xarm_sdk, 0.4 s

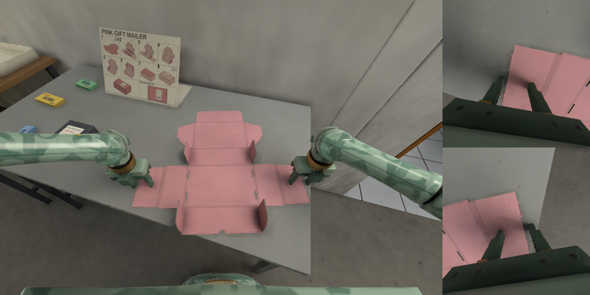R 435 -274 794, 0 6 -100, 1 -100 -6, 51. L 424 273 794, 0 -6 -100, 2 -100 6, 51. Base. Head 0 52. Camera 144 0 1357, 62 0 -79, 0 -100 0
right.set_servo_cartesian([434.6, -273.9, 794.2, -176.5, 0.2, 0.6])
right.set_gripper_position(393)
left.set_servo_cartesian([424.2, 273.2, 794.1, 176.6, -0.1, 1.4])
left.set_gripper_position(392)
base.move(0.0, 0.0, 0.0)
head.move(0.0, 52.0)

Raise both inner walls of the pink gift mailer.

right.set_servo_cartesian([433.8, -263.6, 791.5, -176.1, 0.3, 0.7])
right.set_gripper_position(384)
left.set_servo_cartesian([424.5, 263.6, 792.6, 176.2, -0.1, 1.4])
left.set_gripper_position(380)
base.move(0.1, 0.0, 0.0)
